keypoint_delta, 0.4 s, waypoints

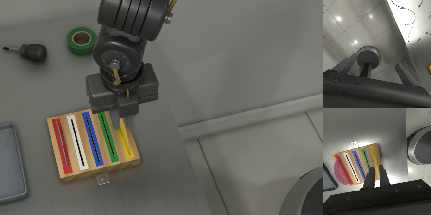R -20 776 509, 1 100 0, 95 -1 30, 13. L 414 521 134, 0 100 0, -89 0 46, 110. Camera 836, 5 82 57, 100 -6 0

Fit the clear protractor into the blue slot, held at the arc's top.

R500504501500500498500500498 L501500500
